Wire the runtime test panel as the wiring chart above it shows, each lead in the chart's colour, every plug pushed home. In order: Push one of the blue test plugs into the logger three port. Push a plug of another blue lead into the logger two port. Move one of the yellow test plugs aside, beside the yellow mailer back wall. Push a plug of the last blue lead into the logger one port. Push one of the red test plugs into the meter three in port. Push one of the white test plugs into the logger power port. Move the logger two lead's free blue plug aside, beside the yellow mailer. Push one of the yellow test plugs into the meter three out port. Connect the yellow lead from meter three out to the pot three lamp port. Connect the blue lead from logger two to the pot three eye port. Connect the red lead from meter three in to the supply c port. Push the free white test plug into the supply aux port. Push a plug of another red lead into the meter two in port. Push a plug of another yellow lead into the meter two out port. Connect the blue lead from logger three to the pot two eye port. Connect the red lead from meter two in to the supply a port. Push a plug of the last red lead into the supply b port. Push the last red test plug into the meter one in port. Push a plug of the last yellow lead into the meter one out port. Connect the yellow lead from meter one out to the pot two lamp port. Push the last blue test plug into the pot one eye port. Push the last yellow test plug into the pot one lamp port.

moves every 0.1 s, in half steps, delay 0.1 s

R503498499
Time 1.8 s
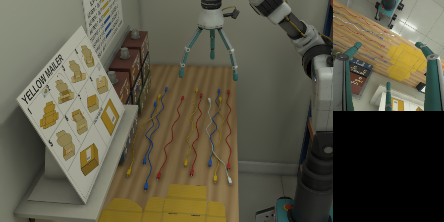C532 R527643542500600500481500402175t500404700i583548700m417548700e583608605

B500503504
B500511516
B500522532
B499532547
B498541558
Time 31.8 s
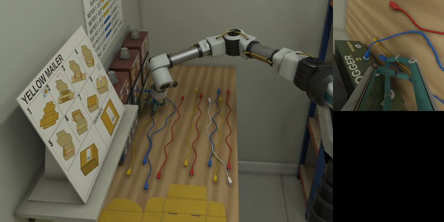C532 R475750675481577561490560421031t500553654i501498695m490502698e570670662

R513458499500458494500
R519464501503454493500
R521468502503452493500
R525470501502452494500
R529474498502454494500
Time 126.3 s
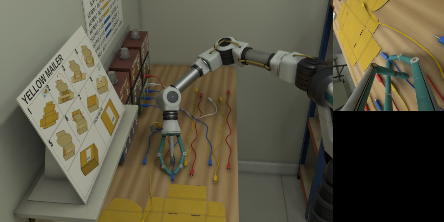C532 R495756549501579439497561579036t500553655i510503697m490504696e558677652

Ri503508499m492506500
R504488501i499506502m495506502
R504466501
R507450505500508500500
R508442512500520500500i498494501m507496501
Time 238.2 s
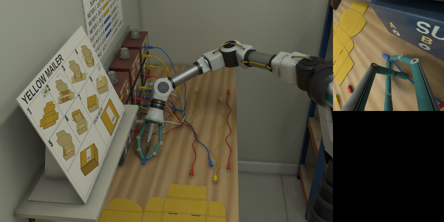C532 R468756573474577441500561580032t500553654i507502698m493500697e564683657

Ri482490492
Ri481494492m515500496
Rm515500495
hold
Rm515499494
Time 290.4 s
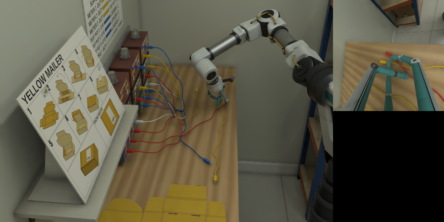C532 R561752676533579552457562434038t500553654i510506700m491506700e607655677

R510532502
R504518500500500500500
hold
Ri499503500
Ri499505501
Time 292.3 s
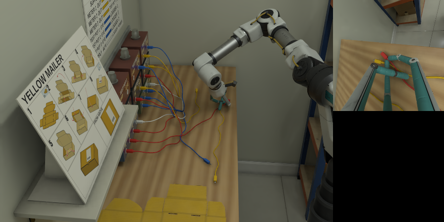C532 R562757676533579552458561433031t500553654i507500698m494498696e607656677

R501454496500498500500
R499430491500488500500
R497418481500476500500
R488424465502464501500
R477434448502458501500
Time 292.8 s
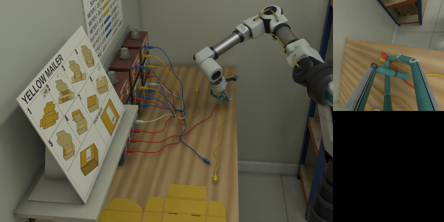C532 R561746675528579554464561430031t500553654i507500698m495498696e611650677

R469450436500454500500
R466462429501452498500
R464470426501452498500
R463476423500452500500
R461478425500454500500
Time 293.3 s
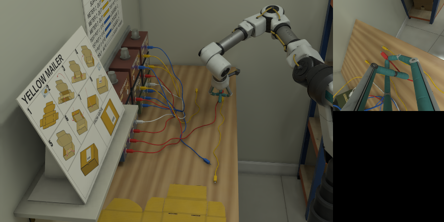C532 R553737662509579561489561422031t500553654i507500698m495498696e607654677

R461478425500454500500
R461478425500454500500
R461478425500452500500
R463478423499452502500
R463478425501452503500
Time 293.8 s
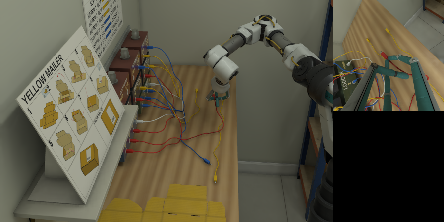C532 R542732645485579559519561423031t500553654i507500698m495498696e599665676

R461478425501454503500
R461480425502454501500
R460480426500452500500
R460478426500452500500
R461476429500452500500
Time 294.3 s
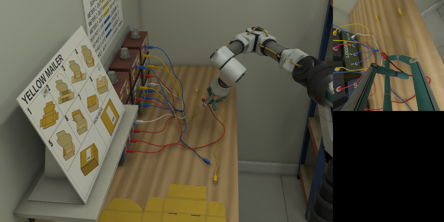C532 R532729630468579552542561433031t500553654i507501698m495498696e591677673

R460478426500452500500
R460478426499452502500
R460478426499452502500
R459478428499454502500
R459478428502454501500
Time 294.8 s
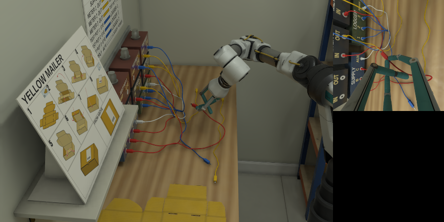C532 R523725614452579538562561451031t500553654i507501698m495498696e584684669

R459478428500452500500
R459478428499452502500
R459478430499452502500
R457478428499454502500e486502492
R451476421499460502500
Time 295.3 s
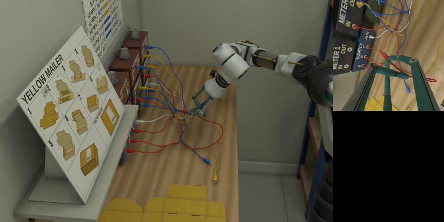C532 R513721599442579519575561475031t500553654i507501698m495498696e578688666

R447474415499468502500
R436474404500480500500e415534432
R425474400e403512419
R407478408e409496419
R394484426e428494431
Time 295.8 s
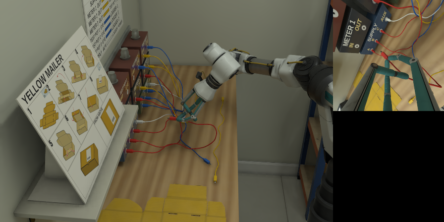C532 R499716580440579509579561489031t500553654i507501698m495498696e560692651

R381496458499498502500
R375506484
R380512505
R397512511
R429508511
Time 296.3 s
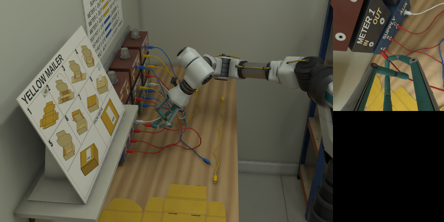C532 R474716573440580508579561489031t500553654i507501698m495498696e552692641

R461504506
hold
R498498499
hold
hold
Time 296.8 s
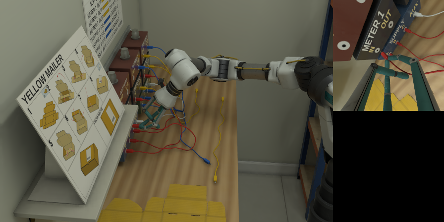C532 R466718574439579508578561489031t500553654i507501698m495498696e551693640

hold
hold
R490500494
R478504489502500501500
R475506488
R478508491
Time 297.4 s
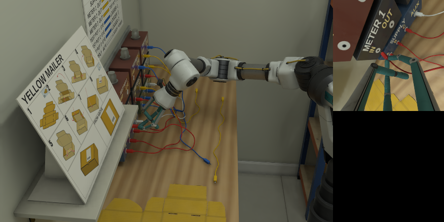C532 R463719573439579508578561490031t500553654i507501698m495498696e550693638

R481506495
R484504498
R487500501499500502500
R492492505
R493488508
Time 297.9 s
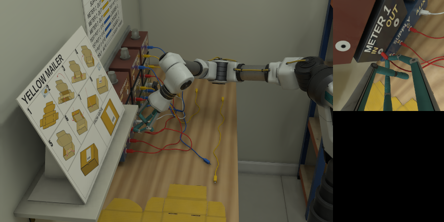C532 R460720573439579508578562490031t500553654i508502698m496499696e549694637

R493486508
hold
hold
hold
hold
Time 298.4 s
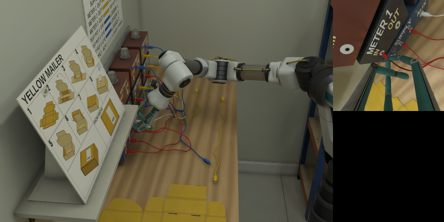C532 R459718573439579508578562490032t500553654i508504698m496501696e549693637

R492494503
R486490503
R477488504
R470486505
R466486506
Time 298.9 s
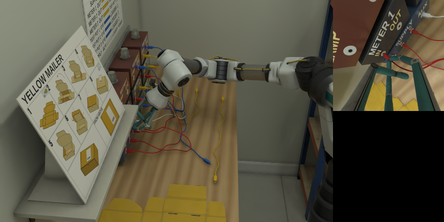C532 R457717574439579508578561490036t500553654i508508699m496507697e548693636

R467488507i481489492m519488491
R474492505501502503500m518486491
R483498504i481486492m518487492
R501508503
R517516500
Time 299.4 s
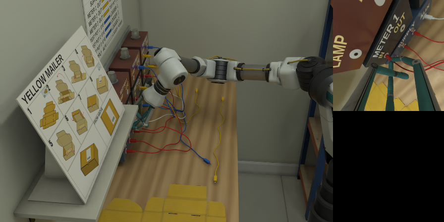C532 R456716574440579509579561489039t500553654i508511699m496511697e548692635

R519516501
hold
R506502500i482494493
Ri483497494m519497493
hold
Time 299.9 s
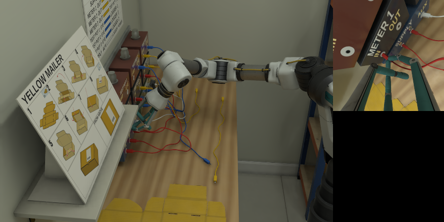C532 R458719574439578509578562489031t500553654i507501698m495501697e549693637

hold
Ri507504500m493504500
Ri510505500m490505500
Ri509505499m491505499
Ri504502500m494504500
Ri497500501m502500502
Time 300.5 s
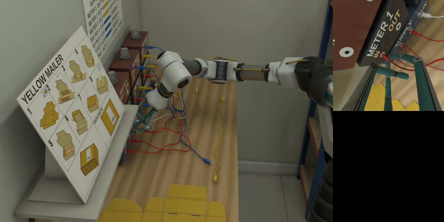C532 R458719574439578509578562489044t500553654i515506697m486507696e549693637

Ri495499502m504499503
Ri495499502
Rm503499501
hold
hold
hold
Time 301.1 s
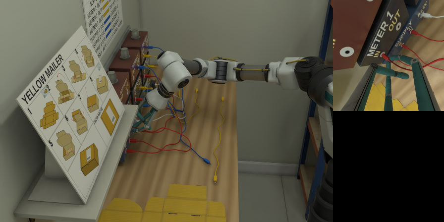C532 R458719574439578509578562489037t500553654i510505700m490505699e549693637

R519484495
R540474492
R575468489
R606474486
R625482482500498500500
R629488482501492498500
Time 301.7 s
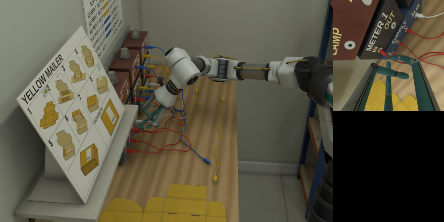C532 R471714572438578509577563489037t500553654i510505700m491505699e551692641

R613494486501478498500
R594500491501466498500
R577506496501456498500
R569510495499452497500
R567514494499450497500
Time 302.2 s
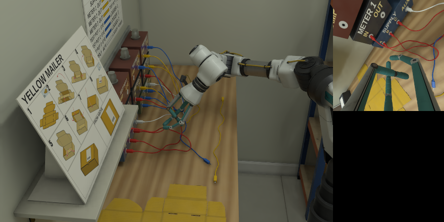C532 R491714570438578497578563505037t500553654i510505700m491505699e561691652

R564518495499450497500
R562522494500450500500
R560526494500450500500
R558530495500450500500
R556532494498450499500
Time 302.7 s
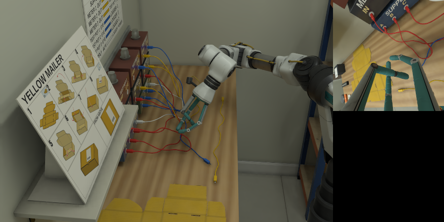C532 R505719567443578475571562533037t500553654i510505700m491505699e578685666

R553534495498450499500
R554534493498450499500
R554534493500448500500
R554534493500450500500
R552534493500450500500
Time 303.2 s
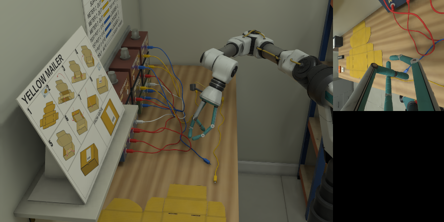C532 R517727565456579456555562556037t500553654i510505700m491505699e593674674

R552534493498450499500
R552534493498450499500
R550534492498450499500
R551534490500450500500
R551536490500450500500
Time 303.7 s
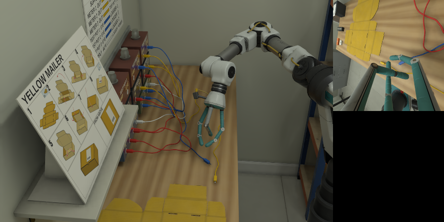C532 R529735563475579443532562572037t500553654i510505700m491505699e598668676

R553534491500456500500
R551532490500462500500
R540524490500474500500
R526514493
hold
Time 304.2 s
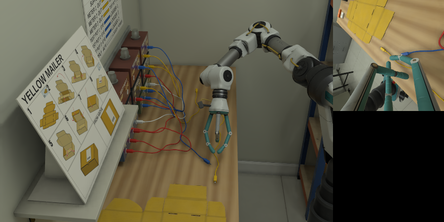C532 R539742562491579439511562578037t500553654i510505700m491505699e598669676

hold
R503498497
R501498496
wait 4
R501498496
hold
hold
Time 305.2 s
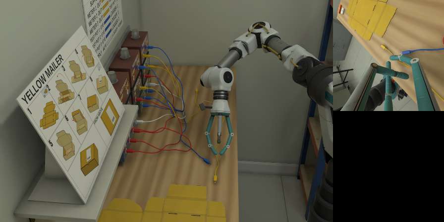C532 R540742561492579439510562578037t500553654i510505700m491505699e598669676

R494518466500498500500
R487536435
R480552408
R478556408502498501500e422616452
R485552430
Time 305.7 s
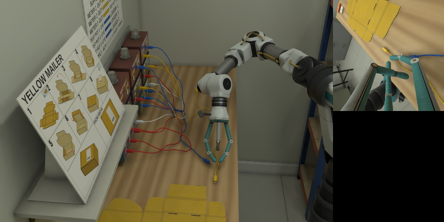C532 R538749551493578438510562578037t500553654i510505700m491505699e587687670

R493548457
R498534482
R503518493
R503508497i500502500
Ri500505501m499504502
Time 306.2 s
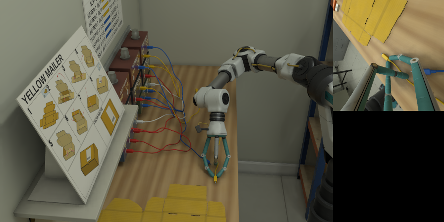C532 R536756544493579439509562578035t500553654i509503699m491503699e582694667

Ri500508502m498507503
Ri501511503m498510504
Ri501513503m497513504
R503508499i502515503m496514504
Ri481496493m519496493
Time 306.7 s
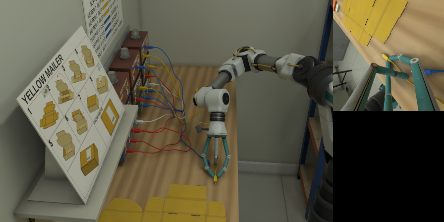C532 R536755544493578438509562578036t500553654i509505700m491505700e582694667

Ri480494492m519494492
Ri482495493
Ri484500495m516501495
Ri485503496m516503496
hold
hold
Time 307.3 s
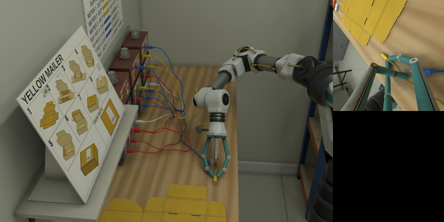C532 R536757544493579439509562578032t500553654i507501698m493501698e582694667

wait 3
R503480497
R503456499500502500500
R502430501500514500500
R500416506500526500500
R492416520500538500500
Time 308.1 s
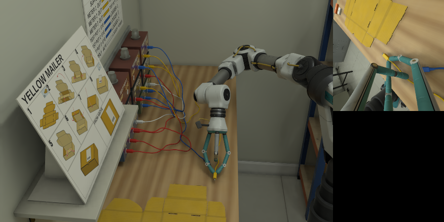C532 R535748545489579439514562577034t500553654i507505699m493505699e583690668

R482426534500544500500
R472440545500548500500
R467450552500548500500
R461458556500548500500
R460460558500548500500
